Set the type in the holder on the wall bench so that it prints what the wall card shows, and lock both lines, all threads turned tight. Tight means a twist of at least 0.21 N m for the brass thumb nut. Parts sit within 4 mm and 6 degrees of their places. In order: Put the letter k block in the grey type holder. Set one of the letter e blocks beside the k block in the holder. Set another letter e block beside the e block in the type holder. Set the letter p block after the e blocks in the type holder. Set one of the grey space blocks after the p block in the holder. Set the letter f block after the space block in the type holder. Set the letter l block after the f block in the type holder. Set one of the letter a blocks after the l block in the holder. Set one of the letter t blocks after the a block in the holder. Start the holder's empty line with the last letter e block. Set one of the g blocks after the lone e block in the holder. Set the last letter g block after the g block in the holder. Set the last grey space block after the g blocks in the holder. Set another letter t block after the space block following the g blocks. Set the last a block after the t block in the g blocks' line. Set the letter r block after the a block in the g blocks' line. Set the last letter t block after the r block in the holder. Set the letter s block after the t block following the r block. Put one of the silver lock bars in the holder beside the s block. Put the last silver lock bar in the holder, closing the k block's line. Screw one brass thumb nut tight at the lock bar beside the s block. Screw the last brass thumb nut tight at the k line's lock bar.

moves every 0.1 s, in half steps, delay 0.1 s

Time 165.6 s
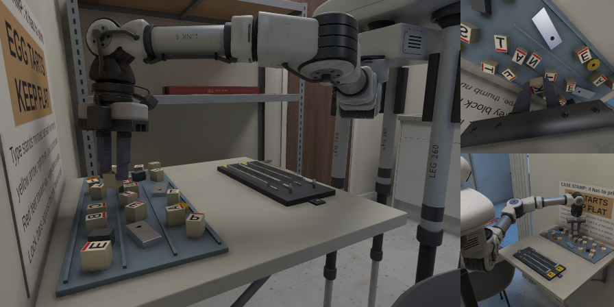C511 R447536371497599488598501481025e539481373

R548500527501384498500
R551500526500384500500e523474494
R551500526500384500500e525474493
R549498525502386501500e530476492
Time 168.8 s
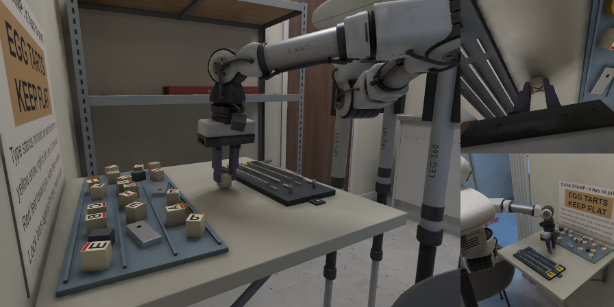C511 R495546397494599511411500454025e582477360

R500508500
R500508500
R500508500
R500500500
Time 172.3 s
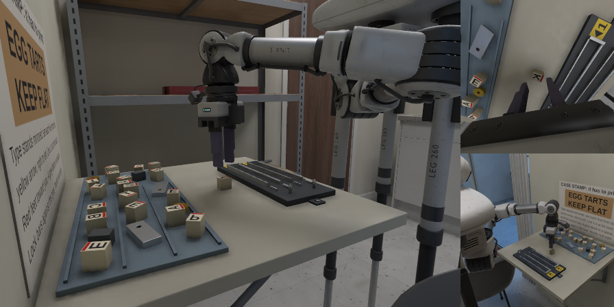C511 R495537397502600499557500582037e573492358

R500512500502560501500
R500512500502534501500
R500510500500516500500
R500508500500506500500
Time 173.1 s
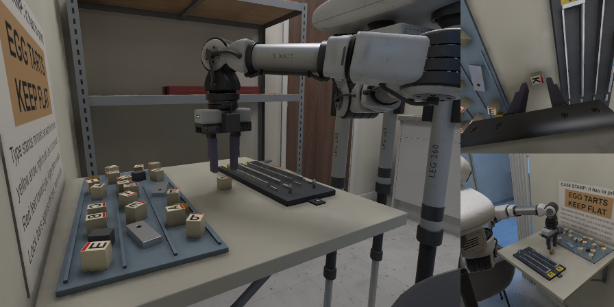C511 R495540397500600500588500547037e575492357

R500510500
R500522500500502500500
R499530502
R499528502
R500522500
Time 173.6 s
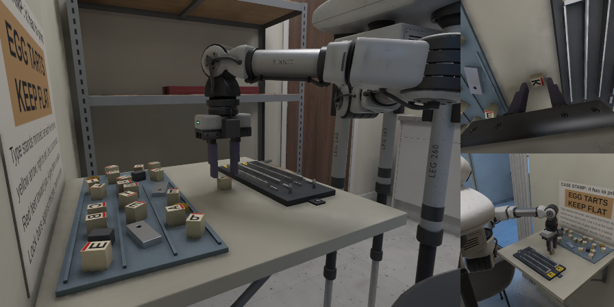C511 R495544397500600500589500546037e575493357

R500514500500500500480
R500506500
R500502500
hold
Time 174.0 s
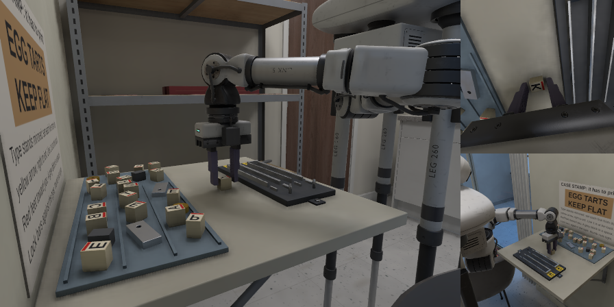C511 R495547397500600500589500546037e575495357

hold
hold
R500496500
R500474500
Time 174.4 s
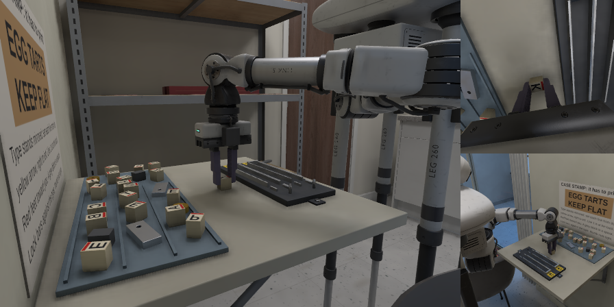C511 R495547397500600500589500546025e575495357

R500450500500500500490
R504444507
R509454517
R520470537
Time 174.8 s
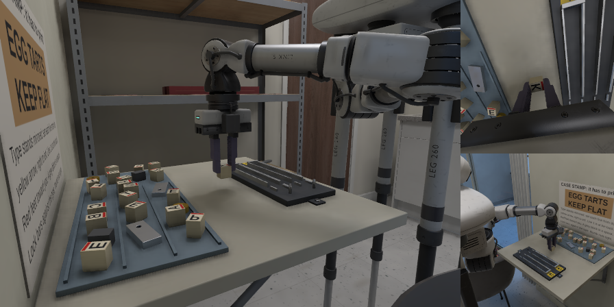C511 R495539397500600500589500546025e575491357

R534482561
R547492585
R554496602
R558500610
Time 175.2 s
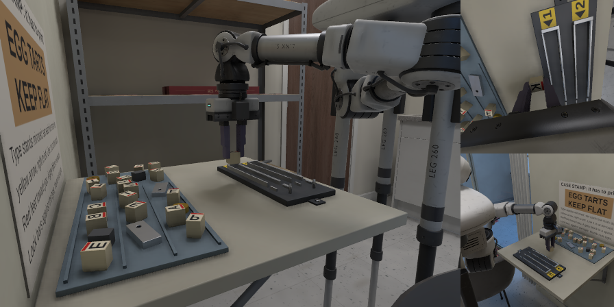C511 R501535409500600500589500546025e575487358

R560502606
R550504589502498501500
R536504567
R521506542
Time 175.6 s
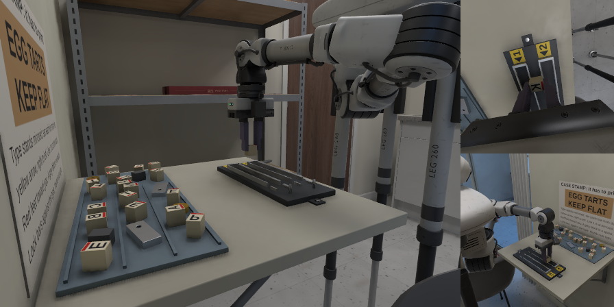C511 R512535430500600499589501546025e569483360

R512506522501500498500
R504508507
R501506502
R500504500
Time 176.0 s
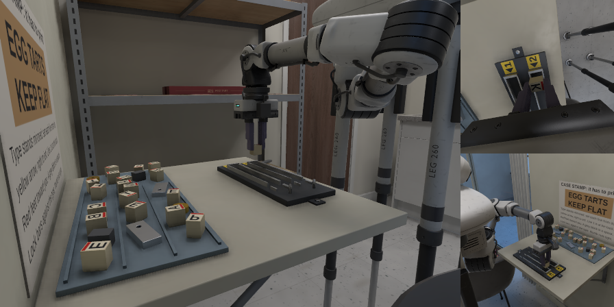C511 R515536436500600500588500547025e566482361

hold
hold
R501510498
R499522498
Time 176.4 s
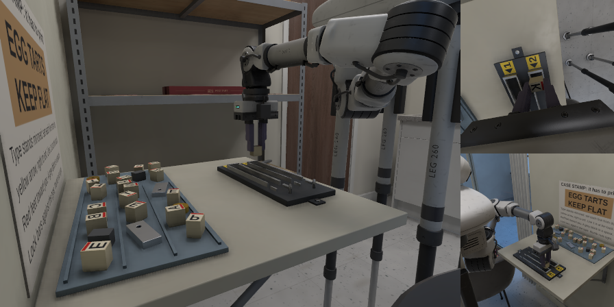C511 R515537436500600500588500547025e566482361

R498528499
R499526502500502500500
R499520502
R499516502
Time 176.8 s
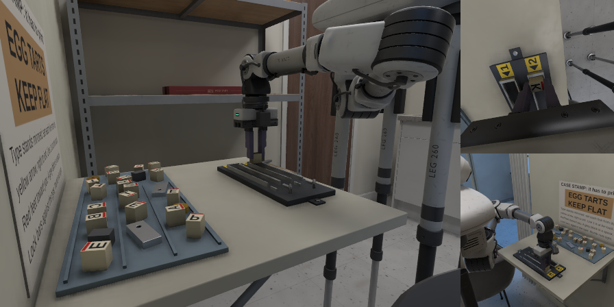C511 R515542436500600500589500546025e565484361

R499512502
R499508502
hold
hold
R499502502500500500510
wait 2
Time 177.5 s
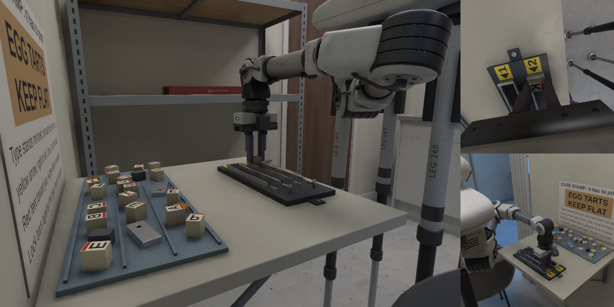C511 R515544436500600500589500546025e564485360

R499502502502500501500
hold
hold
R501488498
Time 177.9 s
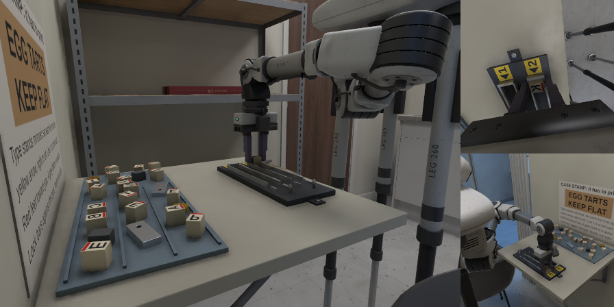C511 R515544436500600500589500546035e565485360

R501472498
R497464495500498500500
R493470489500494500500e506494500
R482480471500486500495
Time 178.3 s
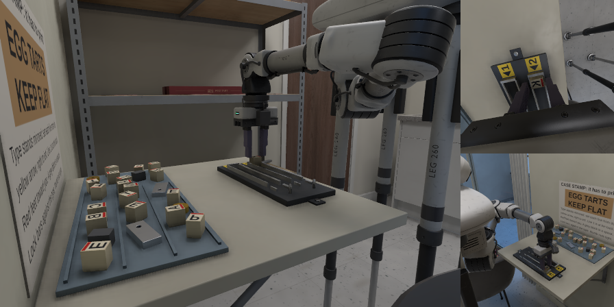C511 R515540436500600500588500547035e566484361

R466490448500472500500
R449494422500458500500
R435498399500448500500
R426498385500442500500
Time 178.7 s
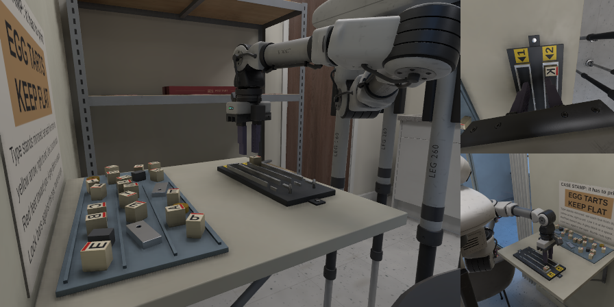C511 R509537426500600501578500562030e570483360

R423500382498440499500
R423500382498440499500
R423500382498438501500
R423500382499438502500
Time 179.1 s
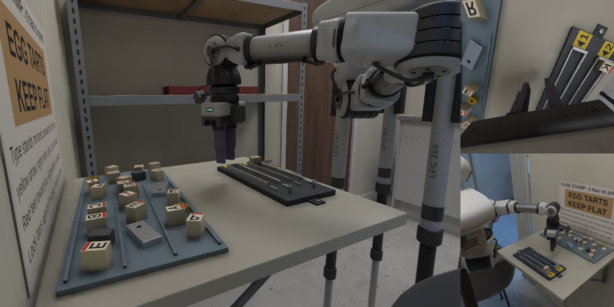C511 R494537402501600501547499588030e572483359

R423500382499440502500
R430506393498446501500
R444512416498456501500
R461514444498470501500
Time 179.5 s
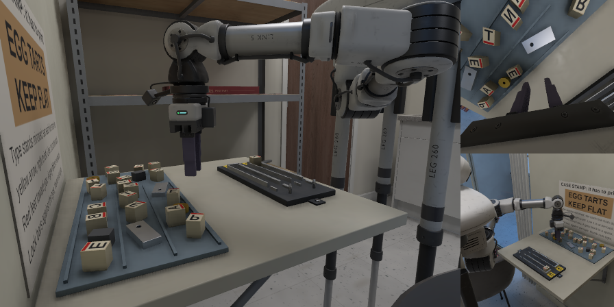C511 R479537378501600501506499600030e567483360

R478510468499484502500
R489508488499492502500
R495508496
R498506499
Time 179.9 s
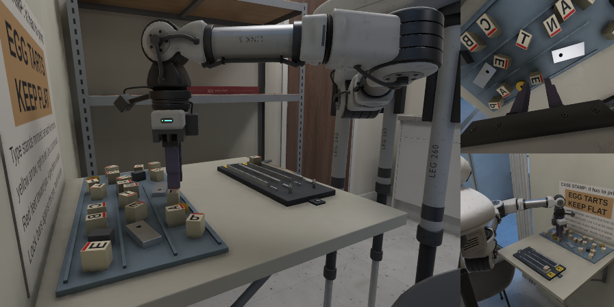C511 R473540370500600500491500600030e563484361

hold
hold
hold
R490504499
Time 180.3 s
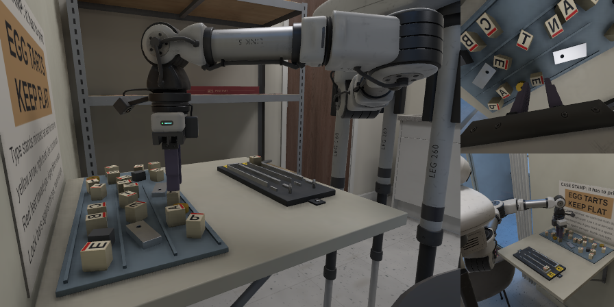C511 R473540370500600500491500600030e563485361

R484508499500502500506
R485506500
hold
hold
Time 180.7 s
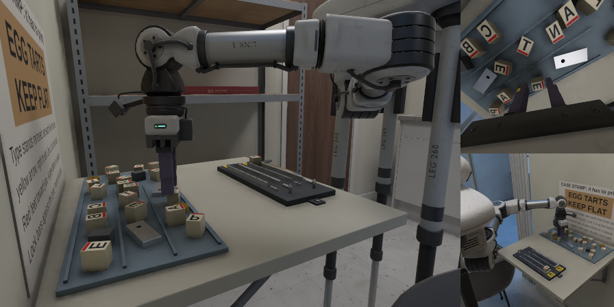C511 R471541370500600500492500600036e561485362

R500502500
R500510500
R500518500
R500520500
R500518500500500500481
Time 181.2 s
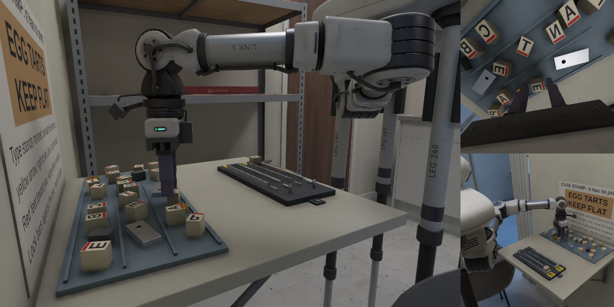C511 R471543370500600500492500600036e561486361

R500512500
hold
hold
hold
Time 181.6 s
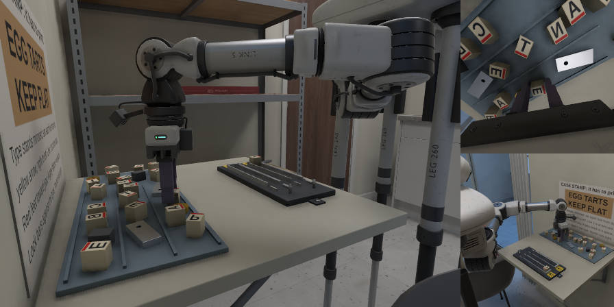C511 R471546370500600500492500600026e561487361

hold
R500496500
R500472500
R501450502
R506448508500504500500
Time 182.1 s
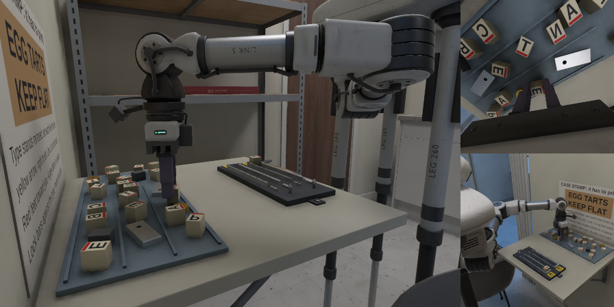C511 R471542370500600500492500600025e561486361

R512462516500508500500
R528478538501520498500e520494496
R546488562501534498500
R565496587500548500500
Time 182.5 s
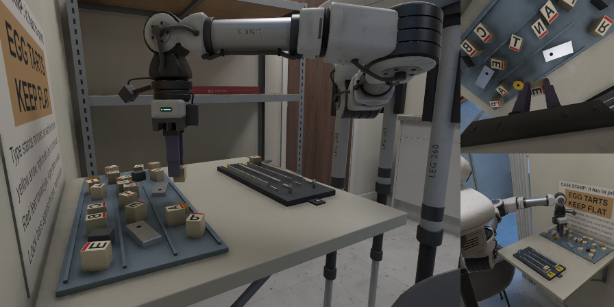C511 R475535376500600500502500600025e563482362

R577498603500556500500
R583500611501560498500
R584500614501560498500
R584500614501560498500
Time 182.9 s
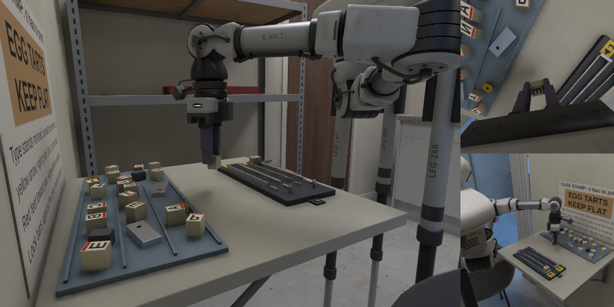C511 R490535396500600499540501592025e572482360

R584502614501562498500
R584502614501562498500
R581502611502560499500
R568502594502550499500
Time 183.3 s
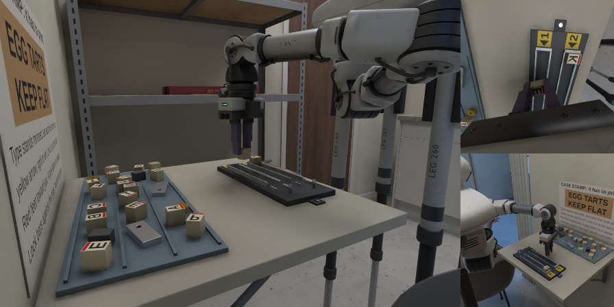C511 R507535419500600499575501567025e574482359

R552506570502538499500e474512503
R531508543501522498500
R516508522501512498500
R506508508
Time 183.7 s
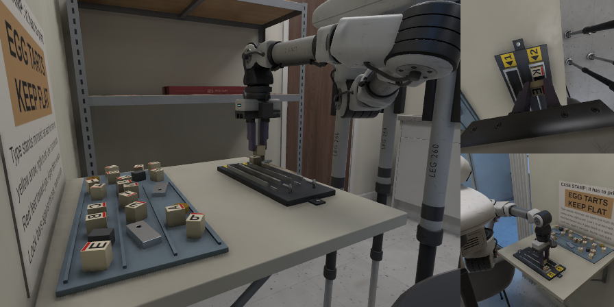C511 R516536432500600499588500548025e570483360

R501506502
hold
hold
hold
R502500494
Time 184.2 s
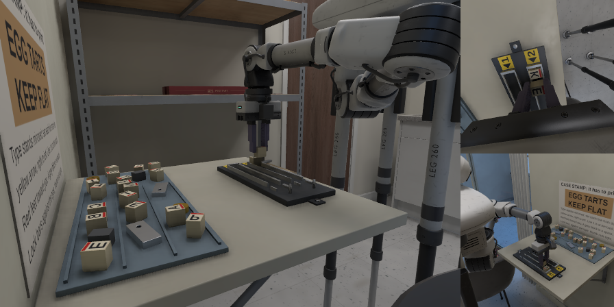C511 R517537433500600500589500546025e569483360

R504502489
R503510490
R501520496
R500526500
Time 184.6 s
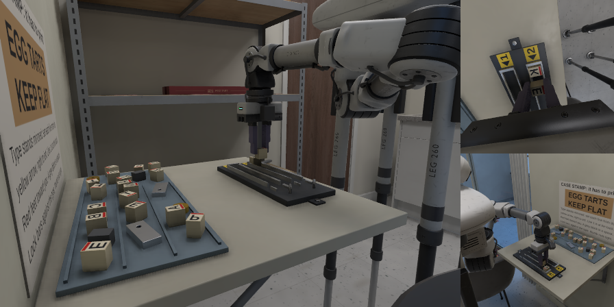C511 R517538431500600500589500546025e571484359

R499526502
R499522504
R499516504
R499510504
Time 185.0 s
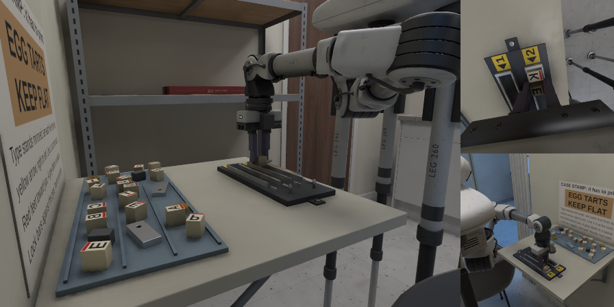C511 R517543432500600500589500547025e570486359

R499506502
R499504502
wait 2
R498502501501500502510
hold
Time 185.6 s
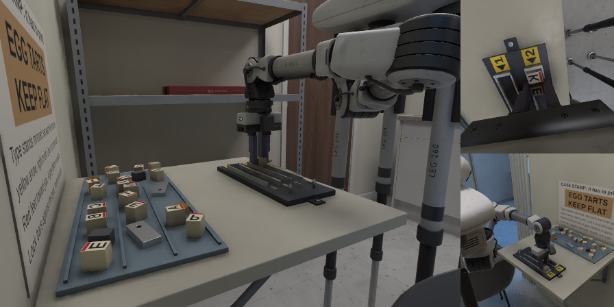C511 R517544432500600500589500546025e570487359

hold
hold
R499498502
R499482502
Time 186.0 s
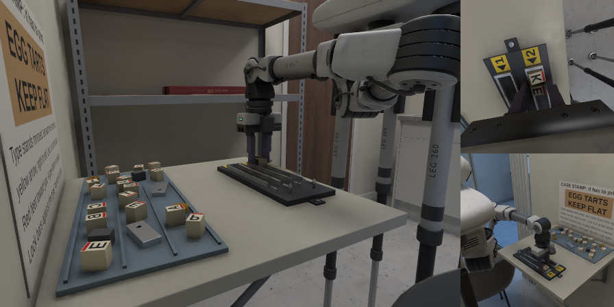C511 R517544432499600500589500546035e570487359

R500466500
R498464493501496498500
R493476483501488498503
R479486460504472501500
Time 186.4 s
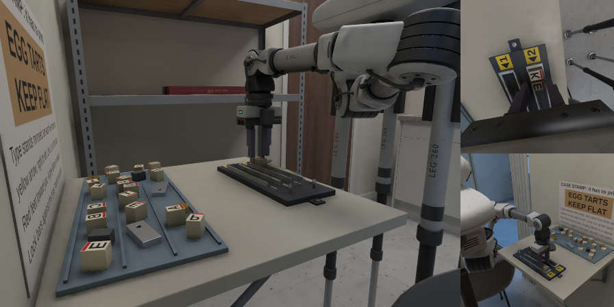C511 R517539431500600500588500547035e571485359

R467492438506454502500
R454496413508436502500
R446498398509424505500
R440500390508418507500
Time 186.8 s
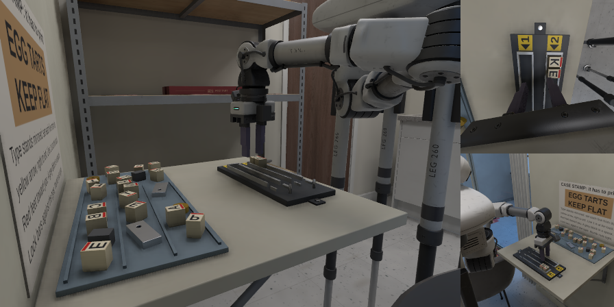C511 R511537420499600504570498571038e579485358

R440500388508418507500
R440500390508418509500
R440500388505418510500
R440498390503418511500
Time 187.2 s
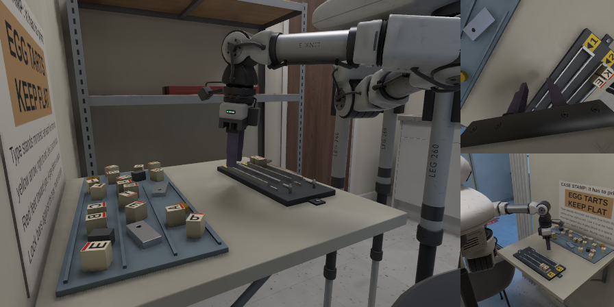C511 R499537397491599507520495598038e587486357

R438498387501418511500e494500500
R438498389500418513500
R438500389498416512500
R438498389496416511500
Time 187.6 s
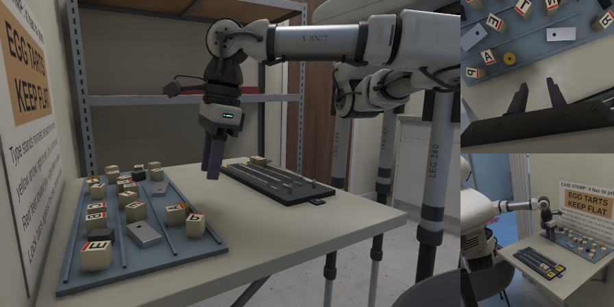C511 R487537374481598501463492593038e586486357

R438500389496418511500
R437500391495418511500
R438498389493416510500
R437498391491416510500
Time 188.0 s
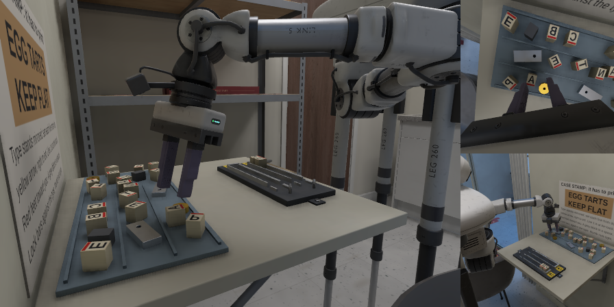C511 R475537351478597487418489557038e577484358

R438500393489420507500
R448502411490432505500
R461502436493448504500
R476504461495468503500
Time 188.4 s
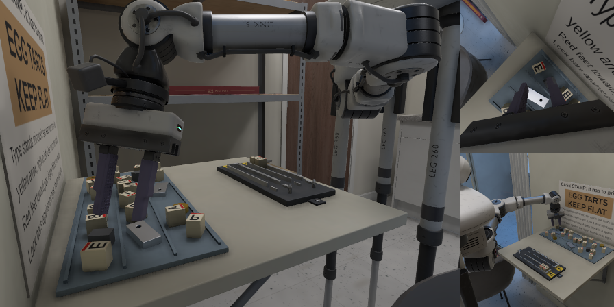C511 R463537329486595471401487506038e560483362

R485506481496484501500
R492508493
R496506499
R499504502
